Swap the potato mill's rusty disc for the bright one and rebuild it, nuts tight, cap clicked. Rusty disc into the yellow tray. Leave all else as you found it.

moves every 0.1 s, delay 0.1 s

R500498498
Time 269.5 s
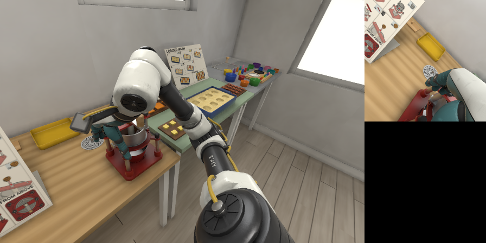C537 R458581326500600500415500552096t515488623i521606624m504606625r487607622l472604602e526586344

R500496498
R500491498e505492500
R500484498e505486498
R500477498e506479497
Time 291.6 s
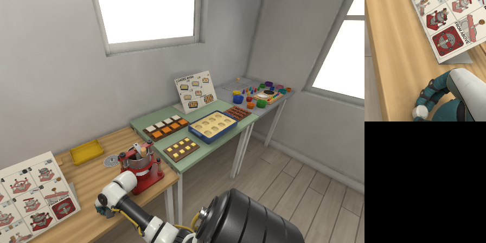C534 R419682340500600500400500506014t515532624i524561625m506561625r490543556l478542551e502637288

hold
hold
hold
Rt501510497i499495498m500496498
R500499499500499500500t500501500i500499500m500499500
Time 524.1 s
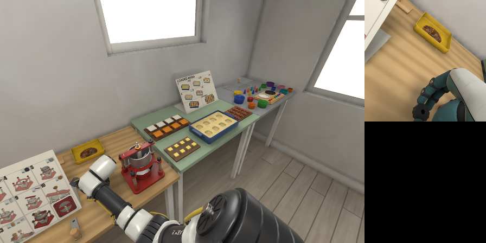C534 R409658367500600501440499580020t515529624i523565625m506564625r490542556l478542551e481627296

R507434504499486500500
R513444508499476500500i499494498
R518456511500468500500
R520472513500464499500
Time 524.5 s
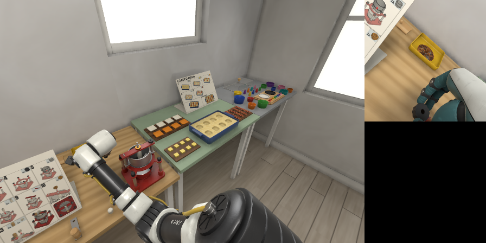C534 R412634369500600500423500563019t516530624i523565625m506563625r490543556l478542551e485622309

R520482513499463500500
R520488513499463500500
R520489512499463500500
R519489512499463500500
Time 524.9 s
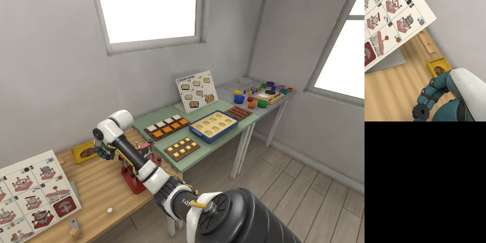C534 R420628375501600501402501518019t516530624i523564625m506563625r490543556l478542551e495614325

R519489512499463501500
R519489512500465501500
R519491512500467501500
R514497508500475500500
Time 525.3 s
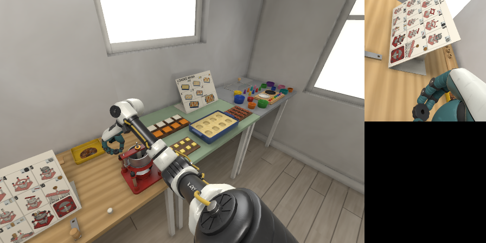C534 R426625379500600500403500475019t516530624i523564625m506563625r490543556l478542551e497606332

R509504504499484500500
R504505500t500512497i500495499
R502502499500498500500
hold
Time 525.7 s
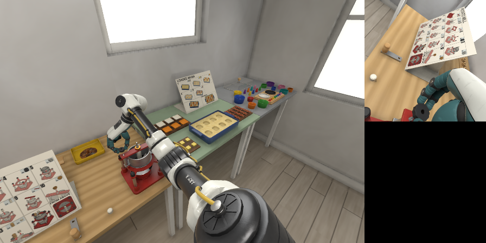C534 R430626382500600499413500451019t516529624i524565625m506563625r490543556l478542551e495601335

R501498499
hold
R500499499
R500501500
R500503500
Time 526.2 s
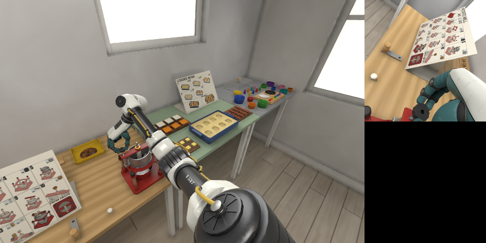C534 R430626382500600500413500451019t516529624i524564625m506563625r490543556l478542551e494600335

R500503500
R500503499501500500500
R501503499
R501504499
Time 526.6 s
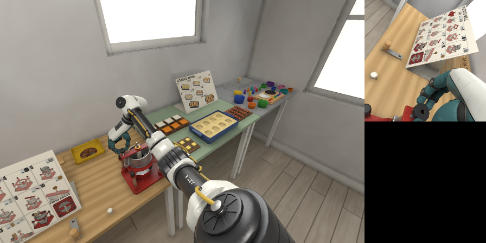C534 R430628383500600500413500451019t516529624i524564625m506563625r490543556l478542551e494601335

R501504499
R500504498
R500504498
R500504498
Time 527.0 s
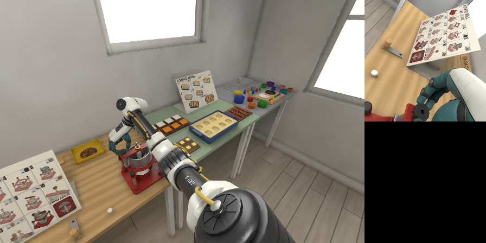C534 R430631383500600500413500451019t516529624i524564625m506563625r490543556l478542551e494602335

R501504498
R501503498
hold
R501498499
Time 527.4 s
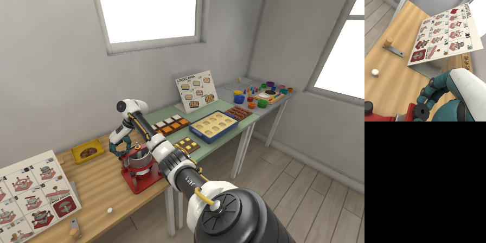C534 R430632383500600500413500451019t516529624i524564625m506563625r490543556l478542551e495602335

hold
hold
hold
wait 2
R500498498500508500500
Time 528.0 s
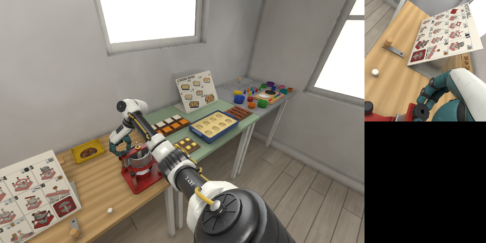C534 R430632383500600500413500451019t516529624i524564625m506563625r490543556l478542551e495602335

R500499498500526500500
R501499497500544500500
R501499496500552500500
R500499496500555500500
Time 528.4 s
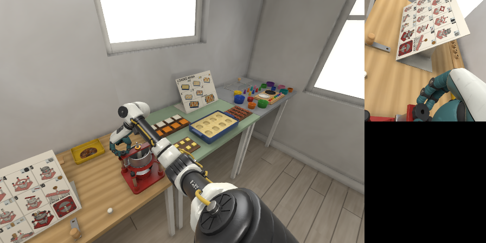C534 R430632383501600500401501489019t515529624i524564625m507564625r490543556l478542551e505611331

R499499497500558500500
R499499497501560500500
R499499497501559500500
R500499497500559500500
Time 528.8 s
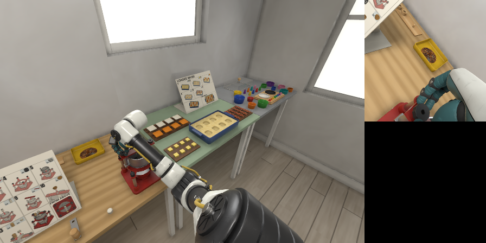C534 R430632382500600500422500563019t515529624i524564625m507564625r490543556l478542551e500621319

R500499497500560500500
R499499497500561499500
R499499497500561499500
R499499498500560499500
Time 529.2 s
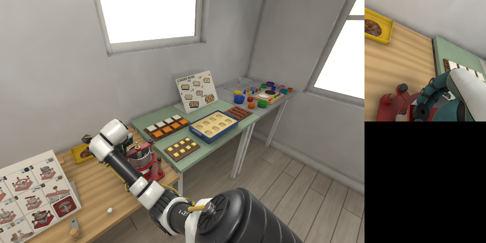C534 R430632382499600499492500600019t515529624i524564625m507564625r490543556l478542551e482621308

R499499498500561499500
R499499498500554498500t501508498i499496499m499495498
R500498498500532498500t500502500i500499500m500499500
R501498498500506499500t500498500i500502500m500502500
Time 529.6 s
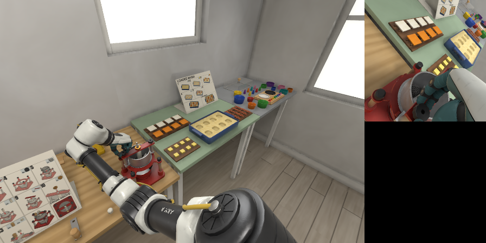C534 R430632383500600500563500577020t515529624i524564625m506564625r490543556l478542551e468609309

R501499498500475500500t500497500i500504500m501504500
R501499498500453500500t500495500i500505500m500505500r500500501l500500501
R501498499500442500500i500504500m500505500r500500503l501498503
R500497499500440500500t501497500r500499503l501498505
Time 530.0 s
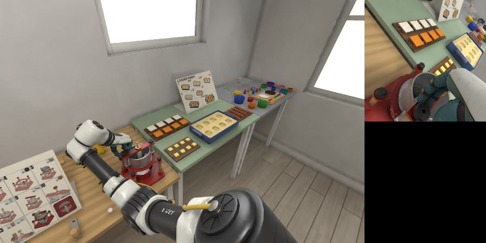C534 R430633382500600500529500596029t514525624i524569625m507569625r490542557l478542552e478619308

R500497499500440500500m500501500r500498506l500499503
R499498499500441501500l500500502
R499498499500442501500r500500504l500500502
R500498498500442501500r500500502
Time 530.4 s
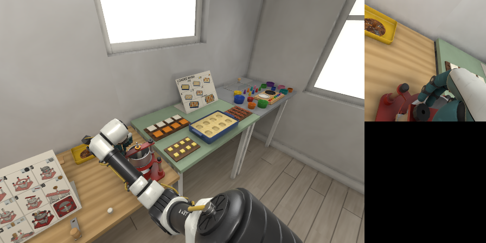C534 R430633383501600500450500587032t515523624i524570625m506571625r490540563l478540556e496622316

R500497498499441500500r500500502l500500502
R500497498499440500500r500500502
R500497498499442501500r500500502l501500502
R500497499499444501500t500504500i500496500m500495500l501499502
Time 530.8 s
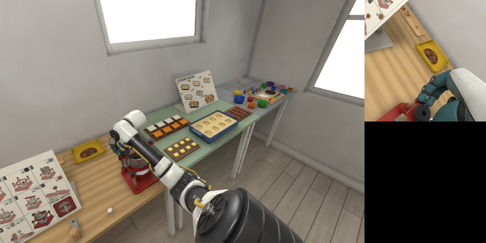C534 R429633382502600501403501523032t515523624i524570625m506571625r490541565l478540558e505614328

R500497499498446501500
R500497499499451501500t500504500i500496500m500495500
R500497498499469501500t500499500i500496500m500495500
Ri500496500m500495500
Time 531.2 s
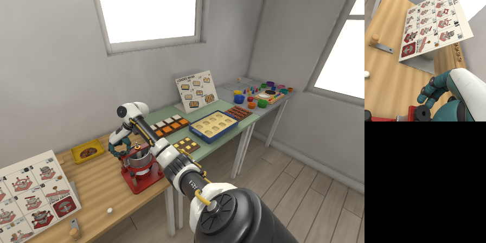C534 R430633382500600500411500455024t516526624i524566625m506565625r490541566l479539560e495603334

Ri500496500m500495500
R501497498500506500500i500495500m500498500
R501498499500523500500i500495500m500501500
R501498499501540499500i499495500
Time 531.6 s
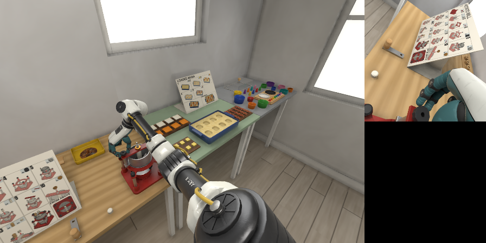C534 R430632382500600500410500456022t515524624i524561625m507562626r490541566l479539560e498605334

R501499499501551500500t500504500i499499500m500497499
R501498499501554500500t500509498i499497498m500494498r500500498l500500498
R500499499500558501500t501514497i499495498m499491497r500500497l501500497
R500499499500559500500t501513497i499494498m499490497r500500497
